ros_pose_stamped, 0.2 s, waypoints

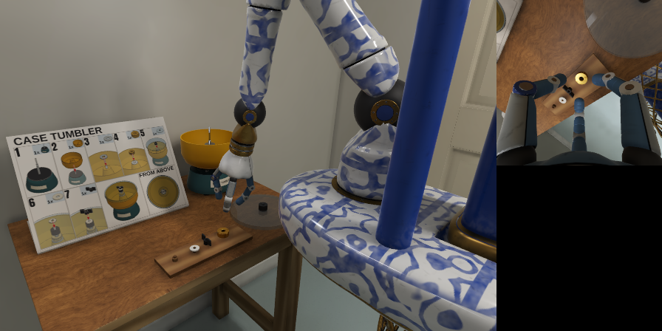R 377 128 106, 21 8 -97, -95 -22 -22, 46, tips 0 -31 146, 27 16 147, -26 15 146. Base. Camera -223 613 510, 68 -63 -36, -67 -74 3
pose: {position: {x: 0.3774, y: 0.1276, z: 0.1061}, orientation: {x: -0.778, y: 0.617, z: -0.059, w: 0.097}}
gripper: {position: 0.0455}
thumb: {thumb_x: 0.0000, thumb_y: -0.0309, thumb_z: 0.1464}
index: {index_x: 0.0265, index_y: 0.0158, index_z: 0.1466}
middle: {middle_x: -0.0264, middle_y: 0.0153, middle_z: 0.1463}
base: {forward: 0.0000, left: 0.0000, turn_left: 0.000}

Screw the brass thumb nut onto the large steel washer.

pose: {position: {x: 0.3646, y: 0.1398, z: 0.0938}, orientation: {x: -0.792, y: 0.601, z: -0.053, w: 0.097}}
gripper: {position: 0.0452}
index: {index_x: 0.0265, index_y: 0.0149, index_z: 0.1459}
middle: {middle_x: -0.0265, middle_y: 0.0153, middle_z: 0.1463}
base: {forward: -0.0002, left: 0.0001, turn_left: 0.000}
